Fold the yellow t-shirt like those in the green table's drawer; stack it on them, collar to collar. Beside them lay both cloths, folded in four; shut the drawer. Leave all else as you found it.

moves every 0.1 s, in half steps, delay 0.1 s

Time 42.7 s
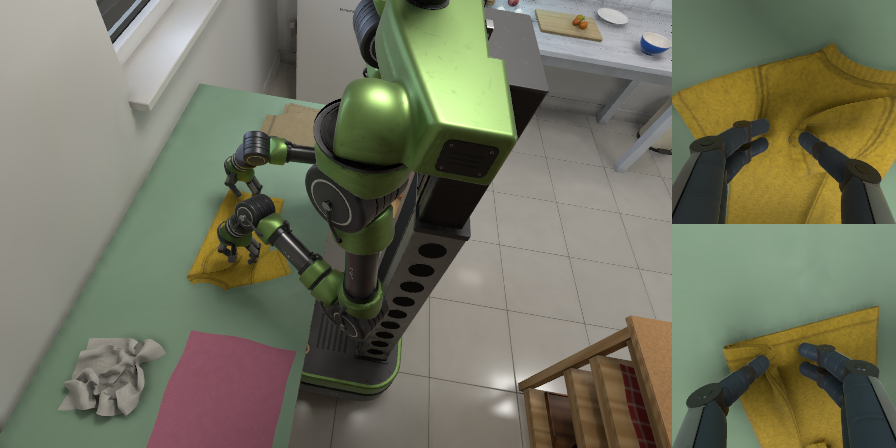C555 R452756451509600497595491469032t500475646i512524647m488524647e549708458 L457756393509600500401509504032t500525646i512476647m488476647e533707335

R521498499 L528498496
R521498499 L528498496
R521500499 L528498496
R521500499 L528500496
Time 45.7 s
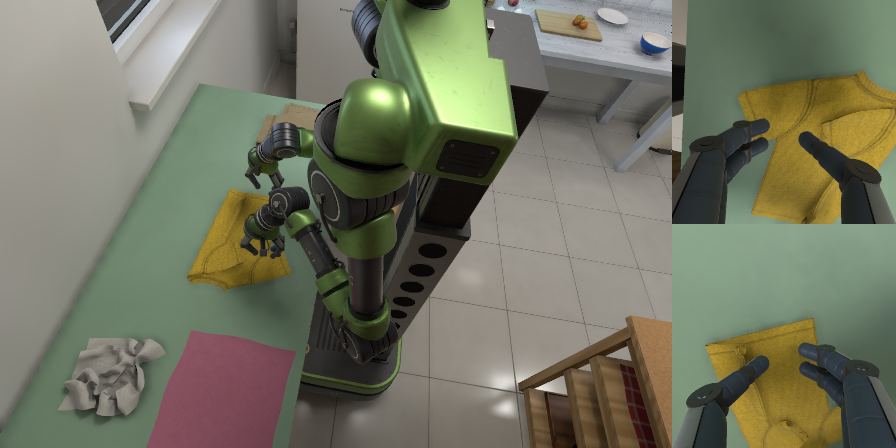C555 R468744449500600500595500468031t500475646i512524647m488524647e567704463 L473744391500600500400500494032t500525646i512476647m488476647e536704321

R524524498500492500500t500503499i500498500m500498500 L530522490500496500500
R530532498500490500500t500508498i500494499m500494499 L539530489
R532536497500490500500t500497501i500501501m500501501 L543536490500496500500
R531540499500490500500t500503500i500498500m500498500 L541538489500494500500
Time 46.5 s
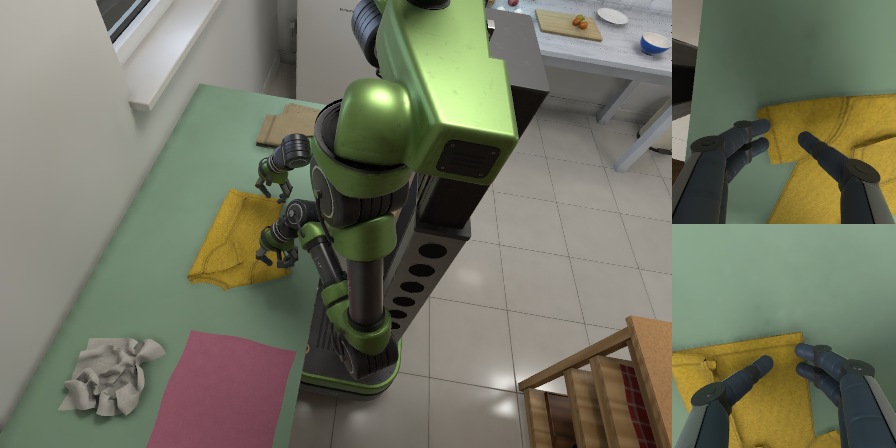C555 R475755449500600500598500478025t500479645i512520646m488520646e576700466 L483755388500600500401500489030t500524646i512477647m488477647e535701311

R504532501 L506536499
R502524501 L500528500
R500514500
L500508500
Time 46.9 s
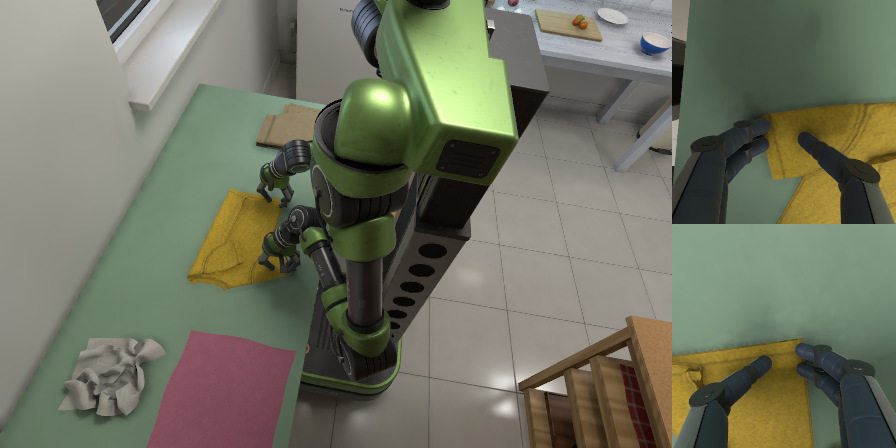C555 R476759449500600500598500478025t500478645i512521646m488520646e576700466 L484759388500600500401500488030t500524646i512477647m488477647e535701311

hold
hold
R497504500 L497506500t500499500
Rt500506499i500496499m500496499 L496506499t500493498i500505499m500504499
R494504501t500511496i500491497m500491497 L493506500t500487496i500509498m500509498
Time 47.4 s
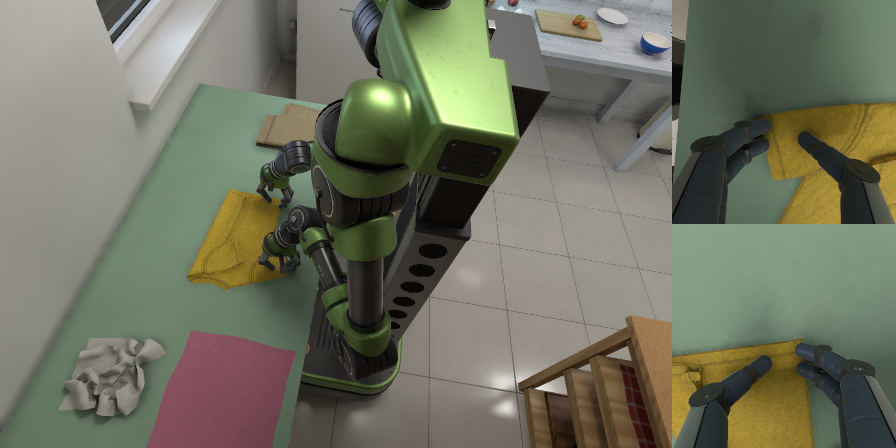C555 R475760449500600500598500478024t500479645i512520646m488520646e576700466 L484759388500600500401500488028t500523646i512478647m488477646e535701311

R494504501t500515494i500487496m500487496 L491506498t500483494i500513496m500513496
R493502502t500513495i500489497m500489497 L491504498i500511497m500511497
R493500502m500492498 L491502498t500491497i500509498m500509498
R493498502t500505499i500495499m500495499 L491500498t500494499i500506499m500506499
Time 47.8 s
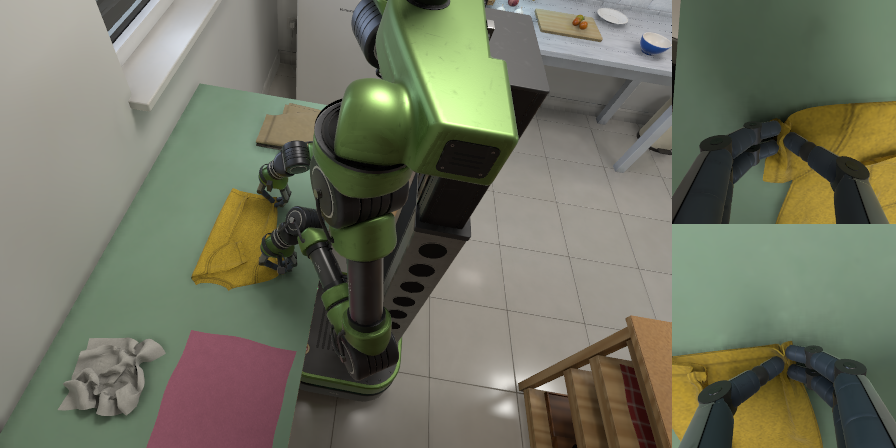C555 R474760449500600500598500478000t500493640i512509643m488508643e575701466 L482760388500600500401500488000t500507640i512490643m488489643e535701312

R494500501t500504499i500495499m500495499 L491500498i500505499m500505499
R494500501t500505499 L493500500t500495499i500505499m500505499
R494500501i500495499m500495499 L493500500t500495498i500506499m500506499
Ri500494499
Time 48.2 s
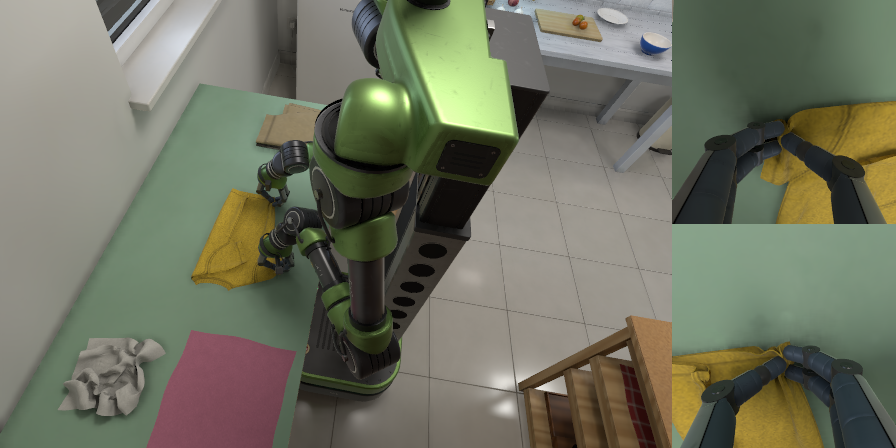C555 R473760449500600500598500478000t500494641i512508644m488507643e574701465 L481760388500600500401500488000t500505641i512492644m488491644e536701313

Rt500506498i500494498m500494498 Lt500494497i500506498
R499500502i500493498 Lt500493498i500506498m500506498
Rt500507498
Rm500494498
Rt500507497i500493497 Lt500493497i500507498m500507498
Rt500508497i500492497m500493498 L500502500i500508497
Lm500508497
Lt500492496
Ri500491497m500492497
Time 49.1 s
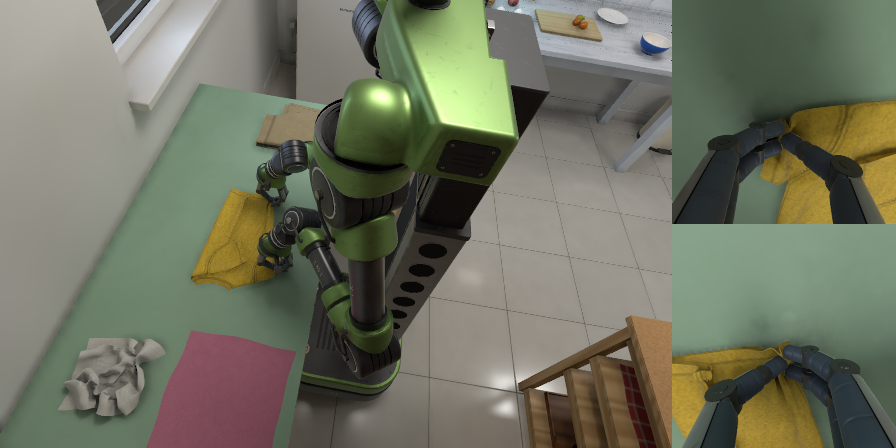C555 R473760449500600500598500478000t500494643i512507645m488506645e574701465 L481760388500600500401500488000t500505642i512492645m488492645e536701313

hold
Rt500509496
Rm500492497
Ri500491496
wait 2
R498496499 L497490500
R497492500 L494476501501500498500
R496486499498500499500 L489466501
R494484501498500496500m500492496 L483460502501502496500
R493482502 L476458505499504494500
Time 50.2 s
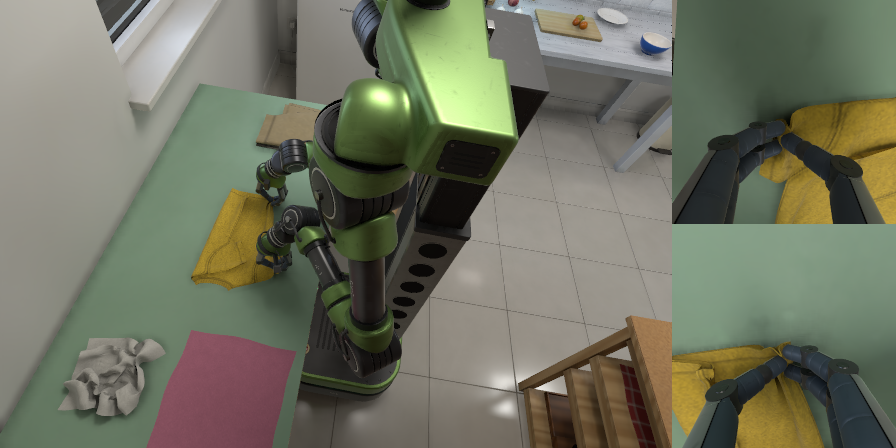C555 R473759449500600500598500478000t500494643i512507645m488506645e573702464 L480757388501600500401501488000t500505642i512493645m488492645e537701314

R492482501498500493500 L469458504500504493500
R489484501499500492500 L464460505499504492500
R486484502497500490500 L458462506500504490500
R485484503497500488500 L452466506499506489500
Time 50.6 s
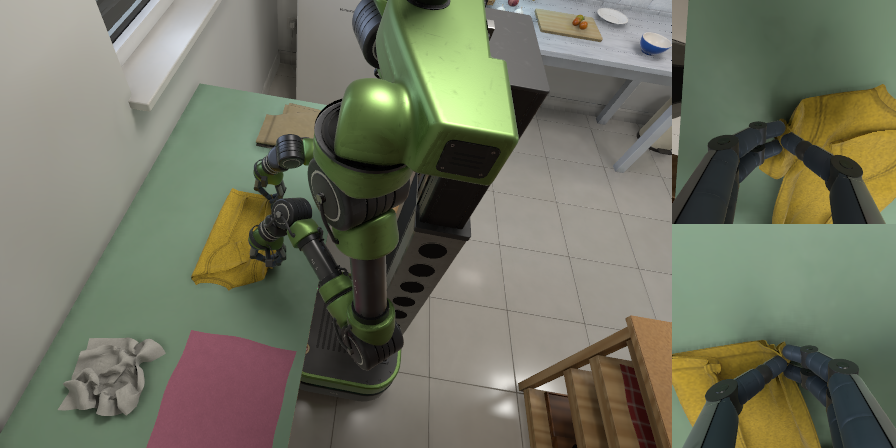C555 R471756450504600499598496478000t500494643i512507645m488506645e570703463 L475750389505600500401505491000t500505642i512493645m488492645e538703321

R485484503497502488500 L448468508500506487500
R483486502497502488500 L444472507500508487500
R483488502498502486500 L441476508500506487500
R480490503497502485500 L438480508500508487500
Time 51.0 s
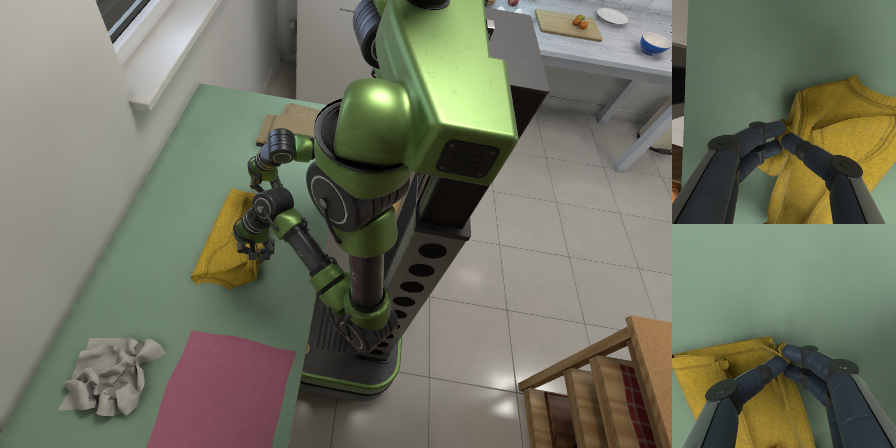C555 R469754450511599497597489478000t500494643i512507645m488506645e564705460 L467745390512599500401512494000t500505642i512493645m488492645e535707332

R480490503497500485500 L437482510501508486500
R479492504497502485500 L434486510501508486500
R480494503497502485500 L435490508501508486500
R480494503497502485500 L435496508501508486500
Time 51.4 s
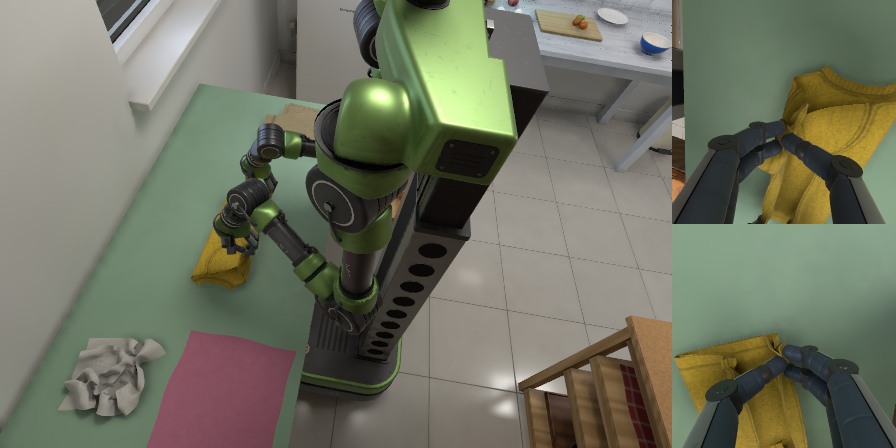C555 R466752451519598495595480477000t500494643i512507645m488506645e556707458 L457743392520598500402520498000t500505642i512493645m488492645e527709342

R483496502497500485500 L438500508501508486500
R483498502495500486500 L441504508500506487500
R483500502497500488500 L444508507500506487500
R483502502497502488500 L448514508500506490500
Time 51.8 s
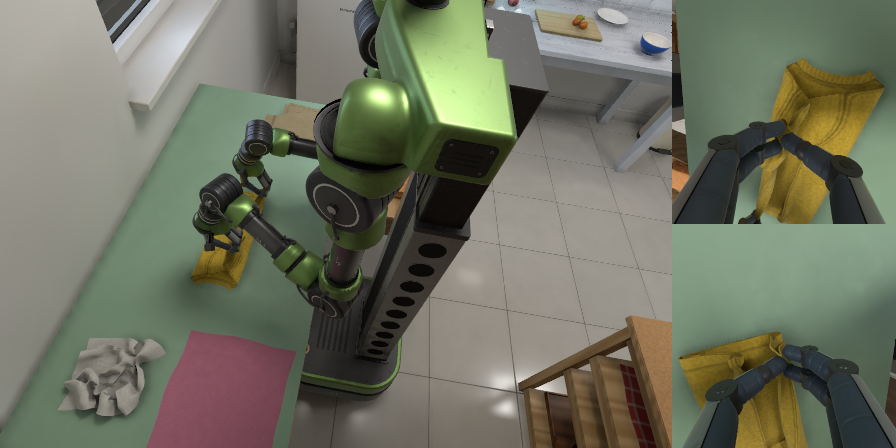C555 R463752451527596493593472477000t500494643i512507645m488506645e548709457 L447743393528596499404528502000t500505642i512493645m488492645e517709349

R488502503499502489500 L452518506500506490500
R488504503497502490500 L457522507500504490500
R492506501499500492500 L464526505500504490500
R492510501498500493500 L469528504500504493500
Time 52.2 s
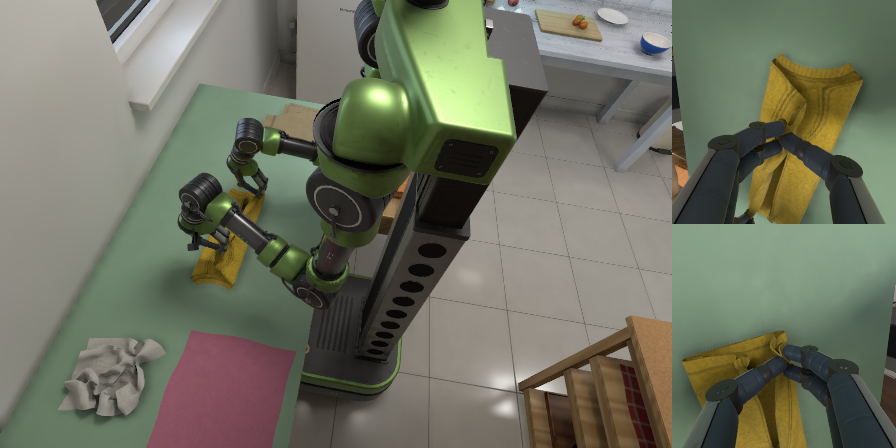C555 R460752451533594491591466477000t500494642i512507645m488506645e543709457 L439746394534594498406534505000t500505642i512493645m488492645e509708353

R494512501499500494500 L475532503501504496500
R496512499 L483534502
R497512500 L489534501
L494526501500500500500
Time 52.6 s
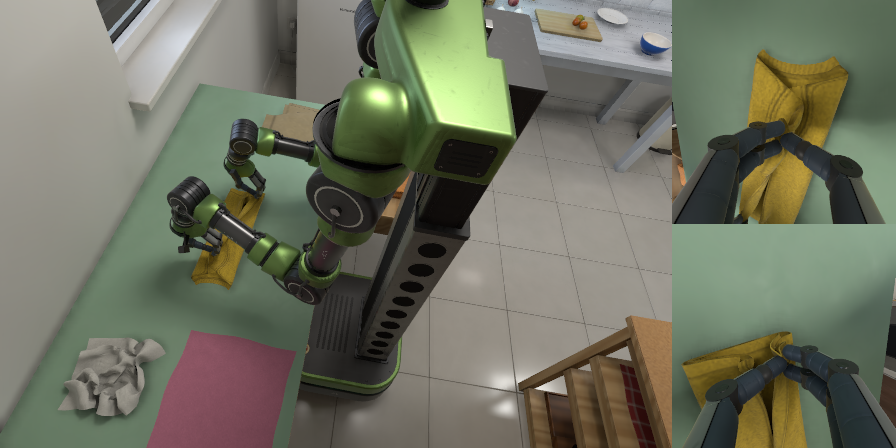C555 R459754452536593491590463477000t500494642i512507645m488506645e540709456 L435751395537593497407537507000t500505642i512493645m488492645e506708355

hold
hold
R501500498
hold
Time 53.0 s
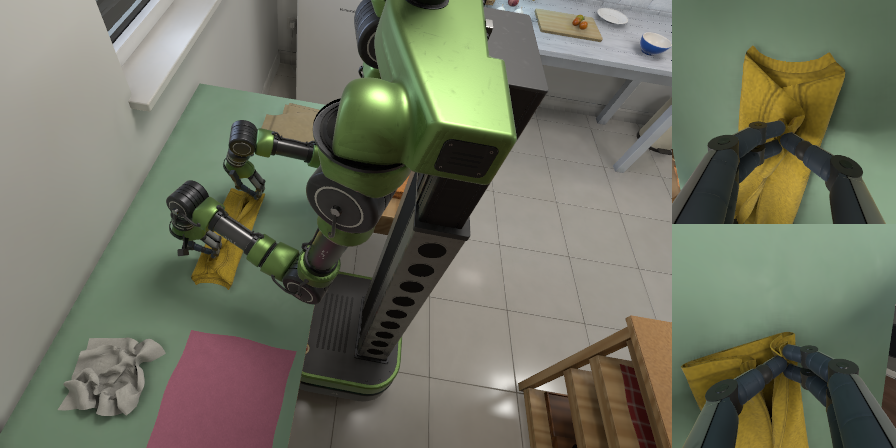C555 R459755452536593491590463477000t500494642i512507645m488506645e540709456 L434754395537593497407537507000t500505642i512493645m488492645e506708355

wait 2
R503496500 L507494498
R506494499500500503500 L512488497502500504500
R510492497501500506500 L520482497501500508500
R514490498503500510500 L528476496502500514500
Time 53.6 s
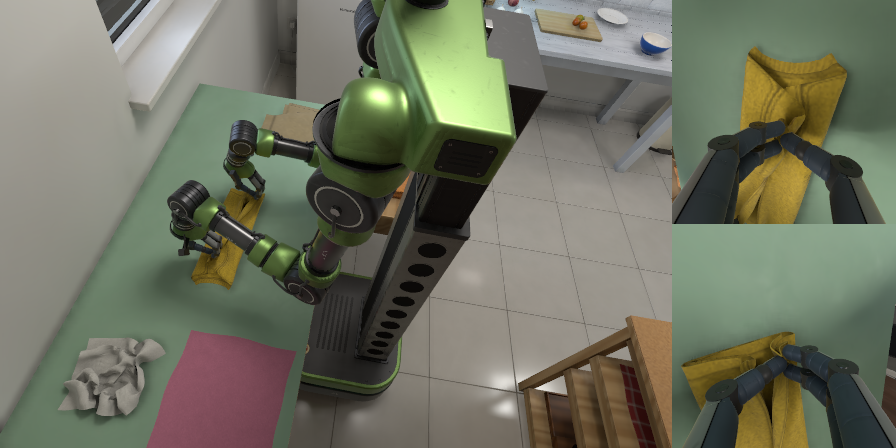C555 R459755451535593491590464477000t500494642i512507645m488506645e541709457 L436753395535594498407535507000t500505642i512493645m488492645e507708354

R517490498503500512500 L531474496501500516500
R520490497503500512500 L535476494501500516500
R521494496501500511500 L536480495501500516500
R521496496503500510500 L539484495501500516500
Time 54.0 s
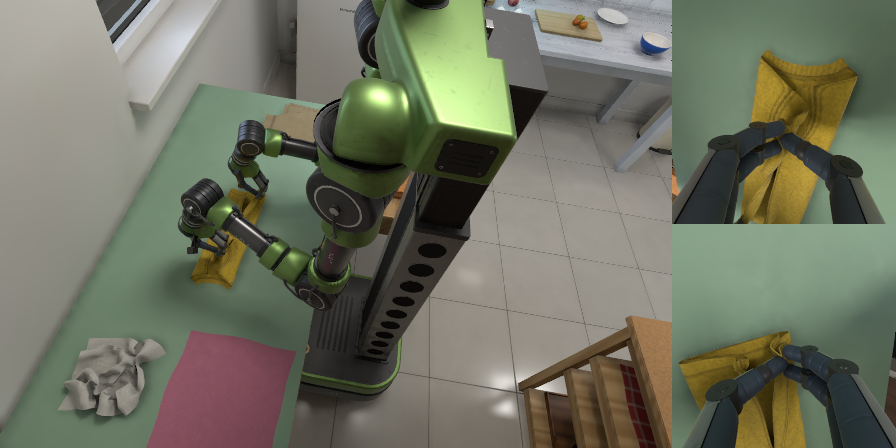C555 R462753451529595493593470476000t500494642i512507645m488506645e547709457 L440749394527596498404527507000t500505642i512493645m488492645e514709350

R524500495503500510500 L545488494501500516500
R525502497 L546490493502500514500
R520502497500500503500 L538496494
R508504499500500497500 L524502495500500500500
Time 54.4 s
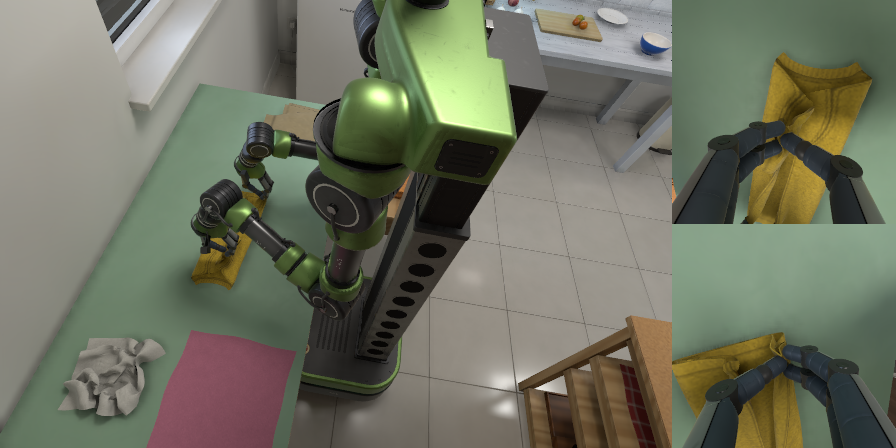C555 R465754451525597494594474476000t500494643i512507645m488506645e553708458 L447747393519598499402519507000t500505642i512493645m488492645e523709345

R497504500498500493500 L506508499500500493500
R492506501499500489500 L494514501500500487500
R492506501497500488500 L489518501499500484500
R492504501497500488500 L486520502498500483500
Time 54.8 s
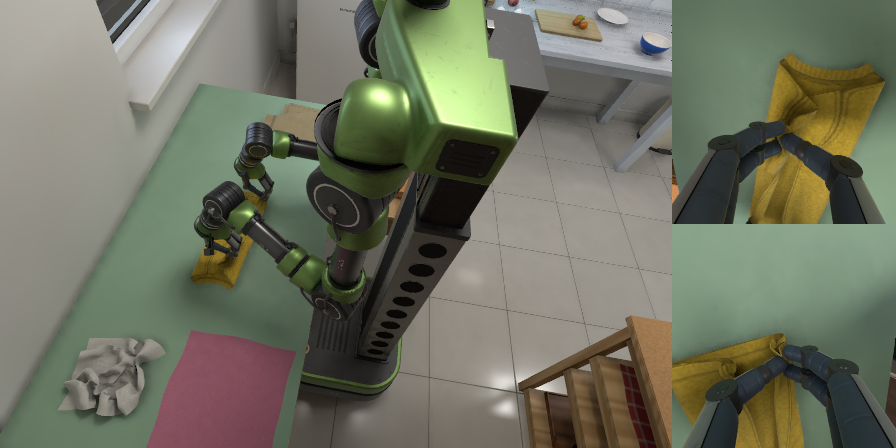C555 R465755451530595493592470476000t500494642i512507645m488506645e550708457 L447749393524597499403524507000t500505642i512493645m488492645e521709346

R492504501496500489500 L486522502498500483500
R492502501497500490500 L483520502498500486500
R492502501 L486516502500500490500
R493502502499500494500 L486512502500500493500
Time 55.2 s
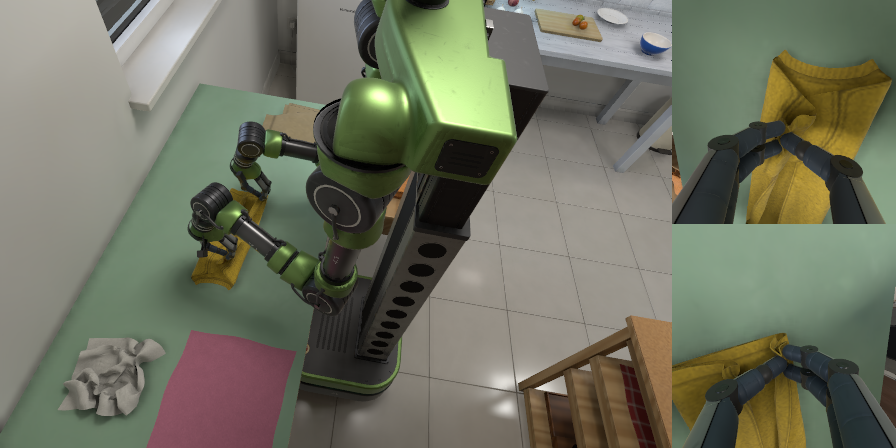C555 R463755451535593491590464477000t500494642i512507645m488506645e545709457 L445753393532595498406532507000t500505642i512493645m488492645e516709350

L493508500
hold
hold
R501498498
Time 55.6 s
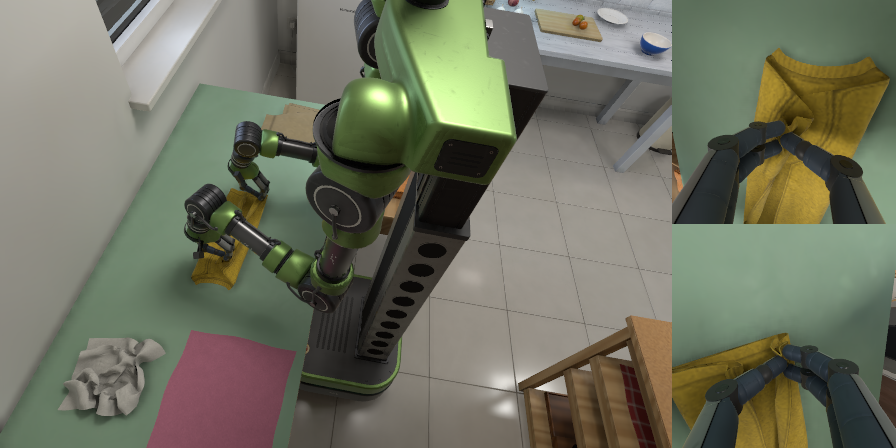C555 R462756451536593491590463477000t500494642i512507645m488506645e544709457 L444754393534594498406534507000t500505642i512493645m488492645e515709350

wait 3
R496500502501500508500t500508496i500492496m500493497 L494500501500500507500t500494498i500507498m500507498
R490502503505502516500t500501500i500498499m500499500 L486502502501500516500t500501501i500501500m500501500
R486502505506502525500t500492502i500506501m500507501 L482504501500498523500t500509503i500494501m500495501
R485502503508502526500t500490503i500507501m500509502 L480504503501498526500t500511503i500492501m500493501
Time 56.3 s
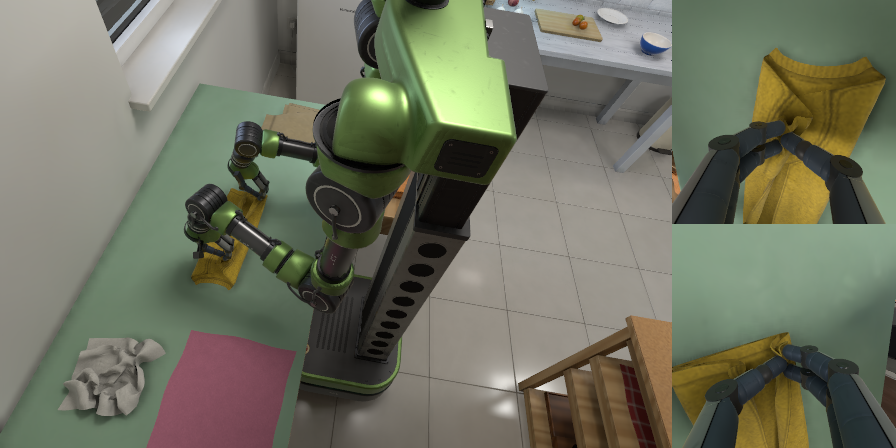C555 R461756451532594492591467476000t500494643i512508645m488506645e546709457 L442754394530595498405530507000t500506643i512492645m488492645e516709350

R486500505506502528500t500485503i500512502m500514502 L480504503502498527500t500515503i500488502m500489502
R485500503506502528500t500493502i500506501m500507501 L478504503502498527500t500507501i500494501m500494501
R486500502506502528500t500493500i500508500m500507500 L476504502502498527500t500507501i500493501m500493501
R486498502509502527500i500504500 L475502503502498527500t500503500i500496500m500496500
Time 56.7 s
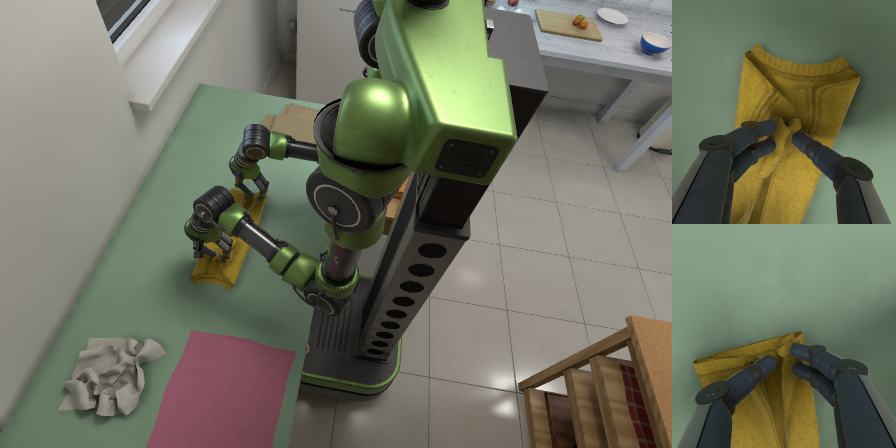C555 R458756452517598495595482474019t500481646i512517647m488518647e551708458 L438755394516599499401516506019t500519645i512483647m488483647e519709348

R488498503509502527500 L476502502502498527500t500506500i500494500m500494500
R490498503509502527500 L475502503502498527500
R492498501508502526500i500501500 L478500503502498524500
R492496501506502525500 L479498504500498523500
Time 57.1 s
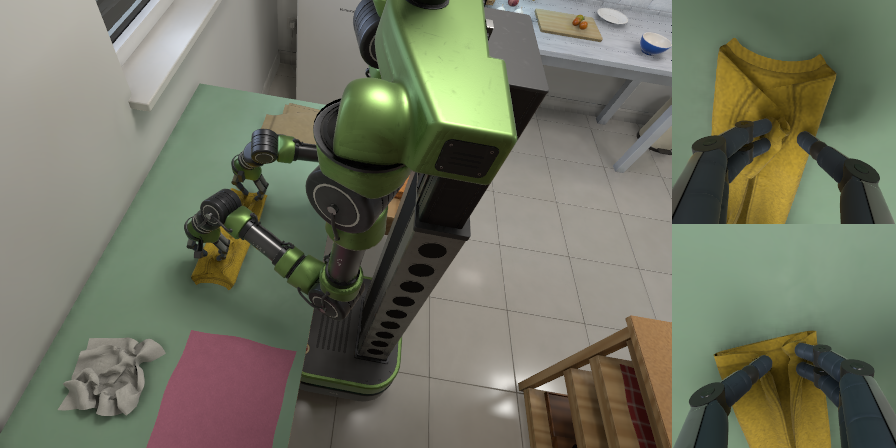C555 R456756453503600500596497473025t500478645i512520647m488520646e557707459 L433755395502600500400502505030t500524646i512477647m488477647e522709346

R489496501 L479496504501498516500
R487496500 L478498503
R486498502 L476498502
R486500502 L475500503
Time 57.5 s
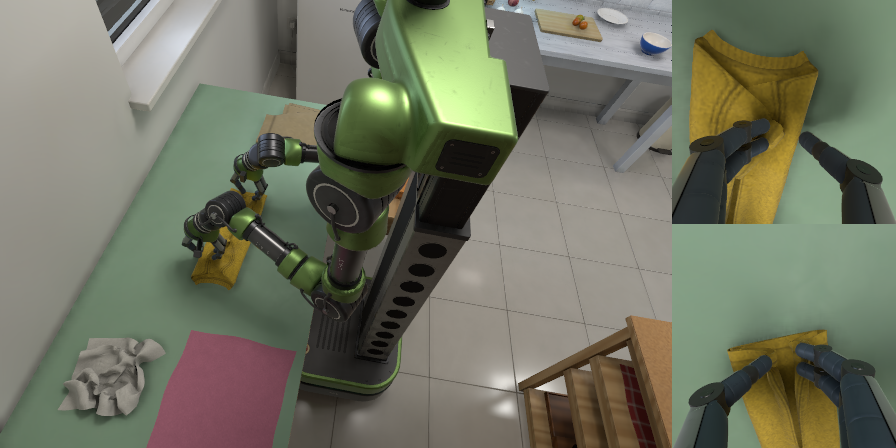C555 R454756453494600502596507472026t500478645i512521647m488521646e559707460 L430755395494600500400493504032t500525646i512476647m488476647e521709346

R486500502 L475500503
R486498502 L476498505
R486498502 L475498503
R488496503t500497500i500503500m500503500 L476496505
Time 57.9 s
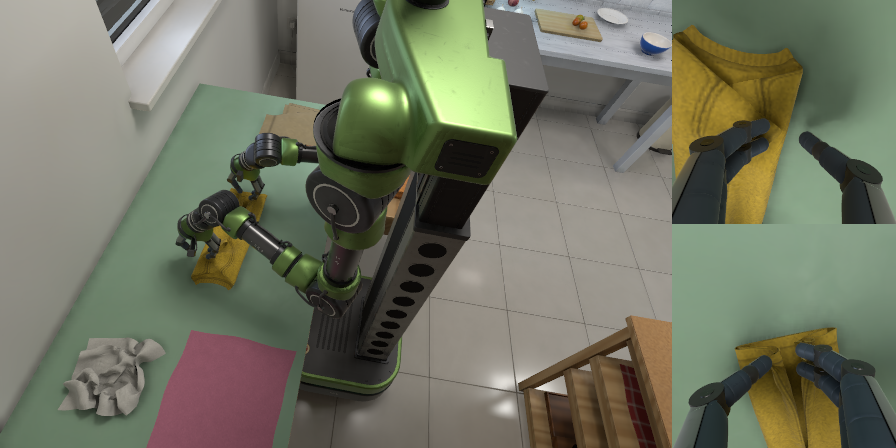C555 R451756453494600502596507472026t500478645i512521647m488521646e556707459 L425755396493600500400493504032t500525646i512476647m488476647e518709348

R492488501 L483486499
R494476501m500503500 L489472494
R498460499 L497458485500498500500
R500450497500502500500 L501448476500496500500
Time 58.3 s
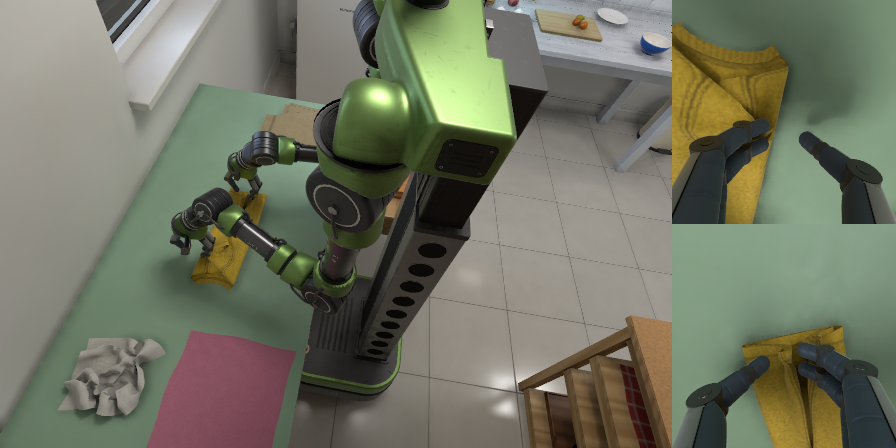C555 R449754454494600502596507472031t500475645i512524647m488523646e555707459 L422753396493600500400493504032t500525646i512476647m488476647e516709349

R500446490498508499500 L506450462500488497500
R499450482498516496500 L511458450501482496500
R498454470496522495500 L515466441500476493500
R495456464498524493500 L520472435500476493500
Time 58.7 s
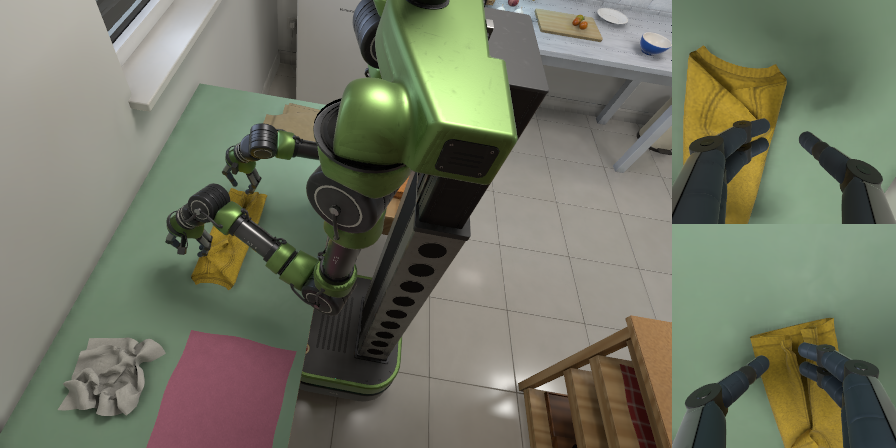C555 R449746452495600501594505467032t500475645i512524647m488524646e551708459 L423746390495600500400495497032t500525646i512476647m488476647e517709348

R495462461498522493500 L522476436500476493500
R496468462498520493500 L522480439499478494500
R497476468499514494500 L521484450499482494500
R498482476498512496500 L516488459500486497500
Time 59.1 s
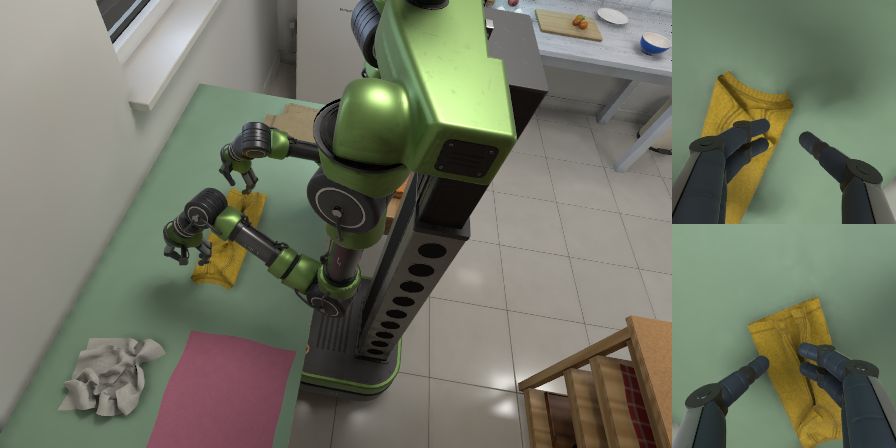C555 R448740446498600501590502456032t500475645i512524647m488524646e545709458 L426742380498600500401499484032t500525646i512476647m488476647e520709347

R499490484 L511494476500492497500
hold
hold
R503498500
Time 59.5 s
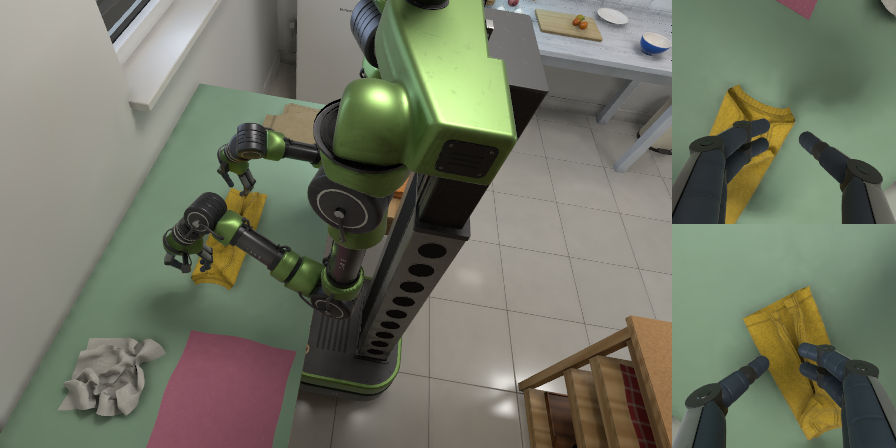C555 R448738443500600500588500452032t500475645i512524647m488524646e542709458 L428741376500600500402500480032t500525646i512476647m488476647e521709347

hold
hold
R503496500 L503494500
R503486500e500486500 L501484498e500486500
R500468500e500468500 L501468498e500468500
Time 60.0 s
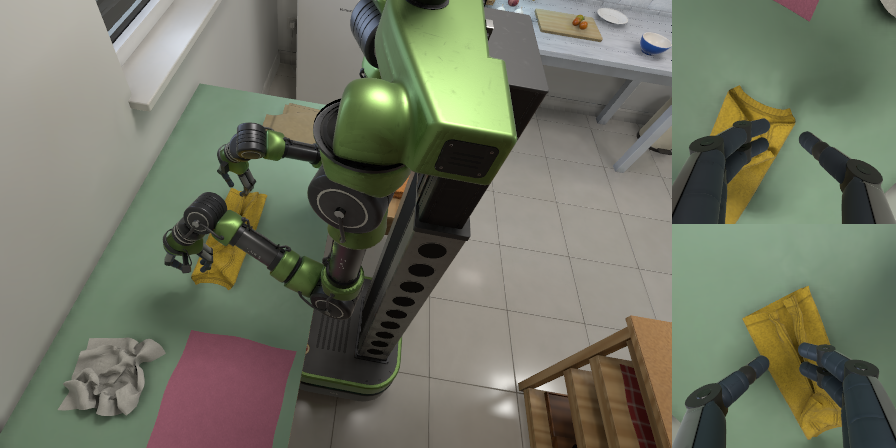C555 R448738443500600500588500452032t500475645i512524647m488524646e542709458 L428740376500600500402500480032t500525646i512476647m488476647e521709347

R500450500e498452499 L500450500e500452500
R500434500e496444499 L502436501e497444500
R503430500e496442499 L502430501e496442502
R503432500e497442500 L503432500e497442500
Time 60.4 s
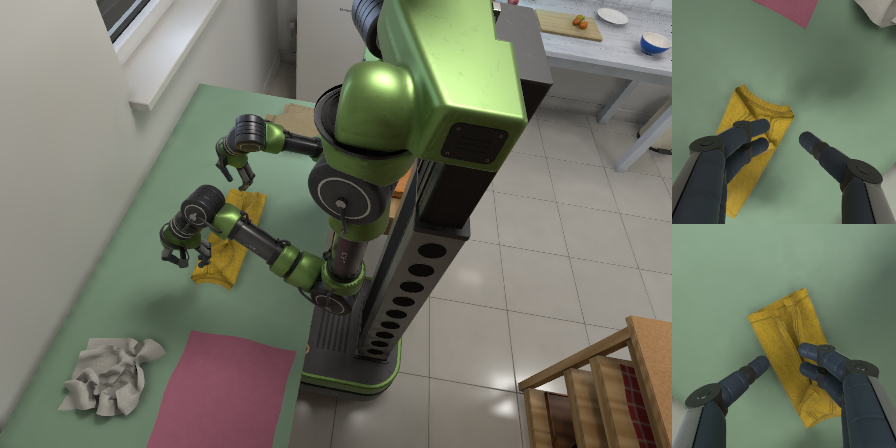C555 R448729443500600500588500452032t500475645i512524647m488524646e542701458 L428731376500600500402500480032t500525646i512476647m488476647e521701347

R503438500e498442499 L503436500e499442502
R503442500e500442500 L503442500e500442500
R503442500e500442500 L503442500e500442500
R502442501e500442500 L502442501e500442500
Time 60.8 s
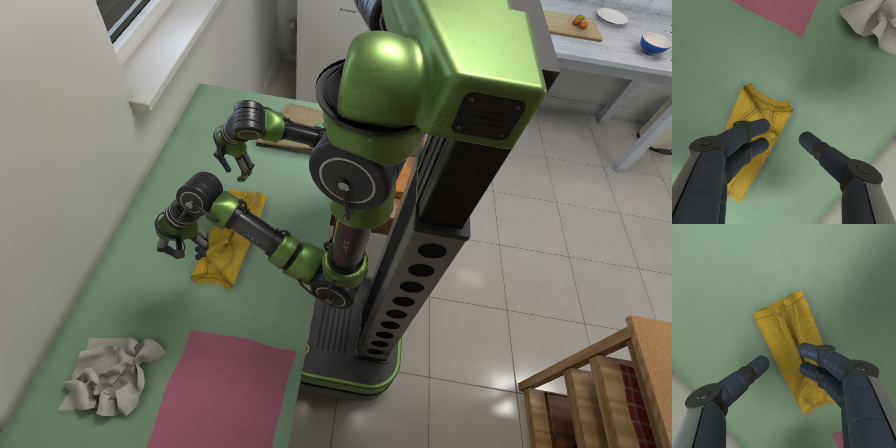C555 R448719443500600500588500452032t500475645i512524647m488524646e542692458 L428722376500600500402500480032t500525646i512476647m488476647e521692347

R500444500e500442500 L503444500e500442500
R500454500e502442501 L502454501e503442500
R501470498e503456500 L501470498e504456498
R503484500
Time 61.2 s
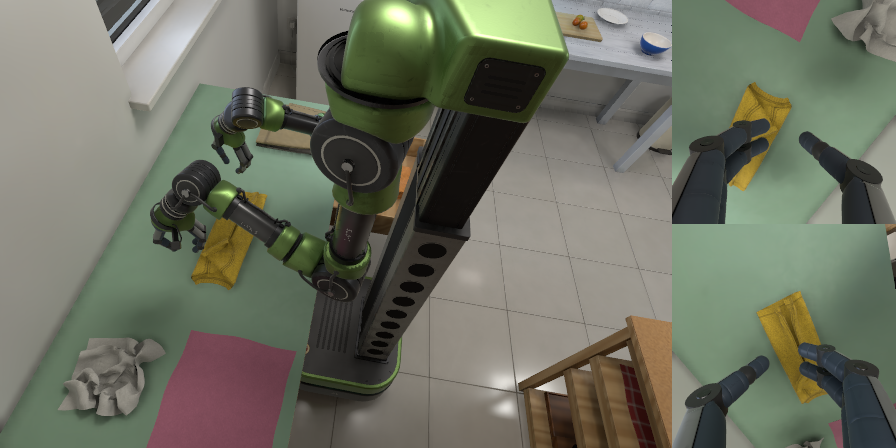C555 R448711443500600500588500452032t500475645i512524647m488524646e542683458 L428714376500600500402500480032t500525646i512476647m488476647e521683347

hold
hold
hold
R503504502500506500500 L503498490500496500500
R505512504500512500500 L504498475500492500500
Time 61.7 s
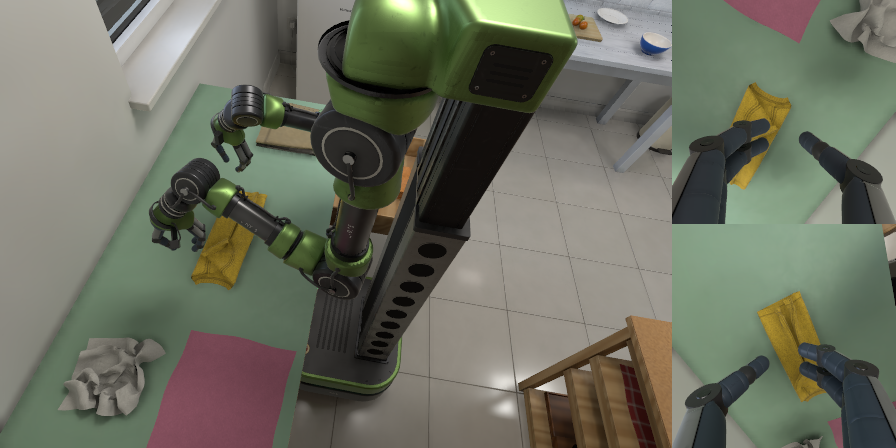C555 R448711444500600500588500452032t500475645i512524647m488524646e542681458 L428714375500600500402500479032t500525646i512476647m488476647e521682347

R507524508500522500500 L507500455500486500500
R508532509500530500500 L508502438500482500500
R508538509500534500500 L509502426500480500500
R508540509498536499500 L508502423499478502500
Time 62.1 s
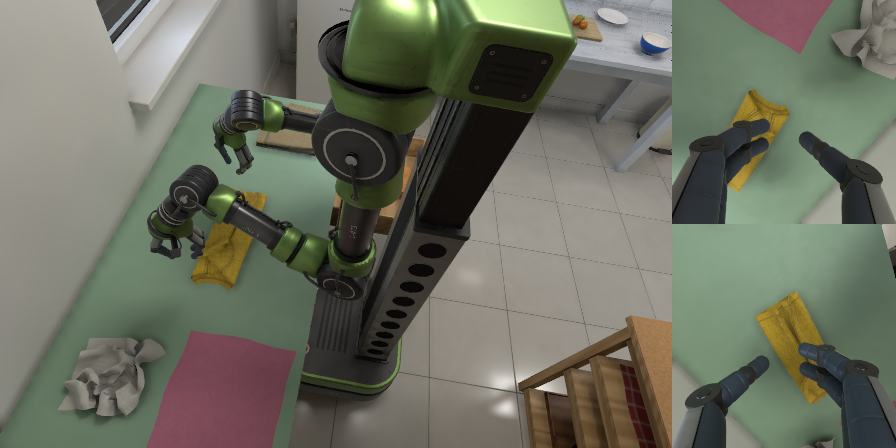C555 R449715445500600500580500440032t500475645i512524647m488524646e543681458 L429714367500600501404500471032t500525646i512476647m488476647e524681346

R507540510498538499500 L510502422499478502500
R507540510498538499500 L510502422499478502500
R507542510500538500500 L510504422500478500500
R507542510500536500500 L510504422500478500500
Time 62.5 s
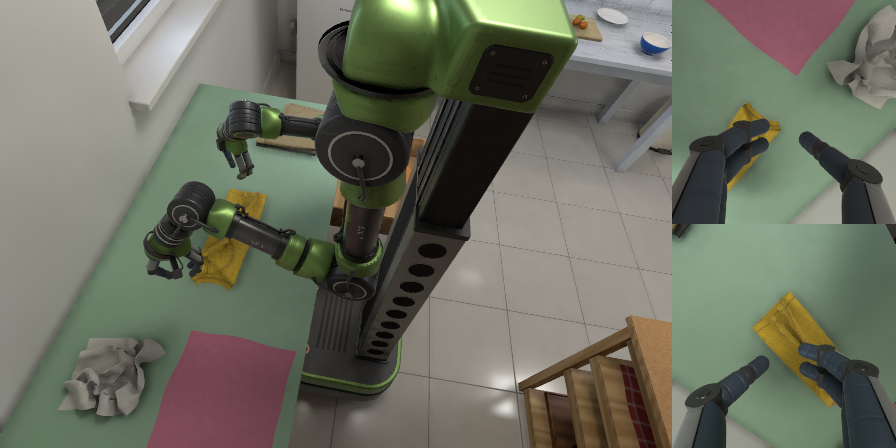C555 R450722446501600499566499425032t500475645i512524647m488524646e542681458 L430715355500600501408500460032t500525646i512476647m488476647e528681346

R507544510500536500500 L510504422500478500500
R507542510500536500500 L508502423499478502500
R507542510498538499500 L508502423497478500500
R507542510498538499500 L508502423497478500500
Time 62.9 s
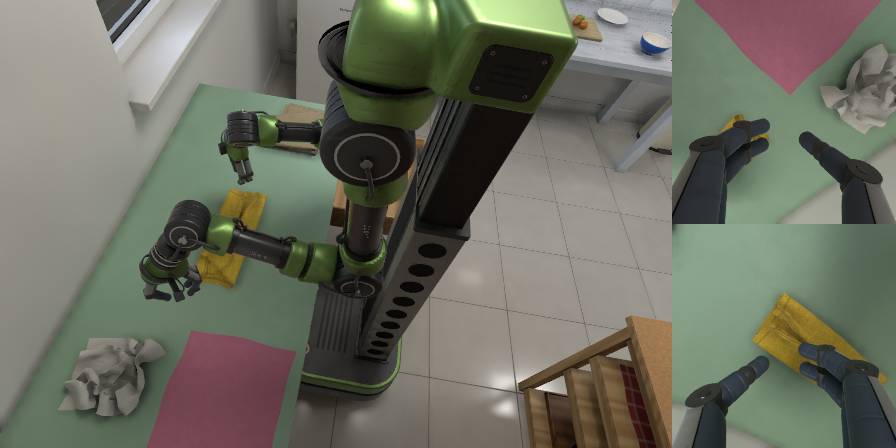C555 R450729448500600498550498413032t500475645i512524647m488524646e542681458 L431715342500600501414500449032t500525646i512476647m488476647e530681347

R507544510498538499500 L510502422498478499500
R505544509500538500500 L510504422500478500500
R505544509500538500500 L510502422500478500500
R507544508500538500500 L510502422500478500500
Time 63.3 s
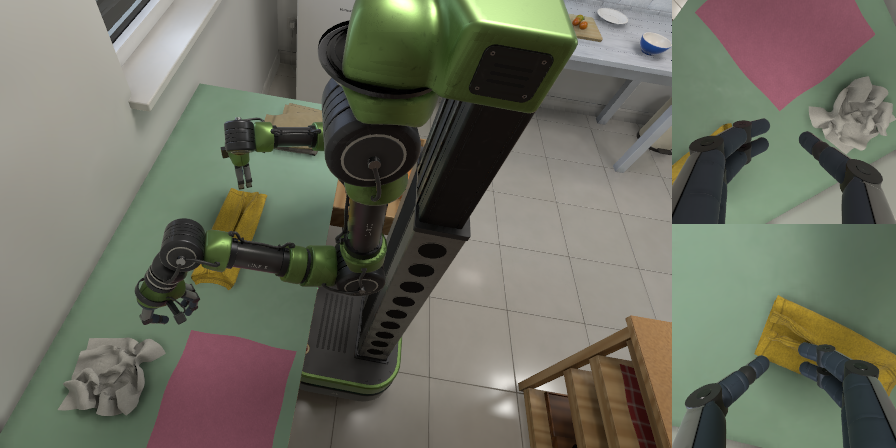C555 R451736449500600497530497405032t500475645i512524647m488524646e539682457 L432716330500600501421500439032t500525646i512476647m488476647e530681348

R507544508498536499500 L508502423498478499500
R507544508498536499500 L508504423497478500500
R504546508497536500500 L508504423497478500500
R504546508496538499500 L508504423499478502500
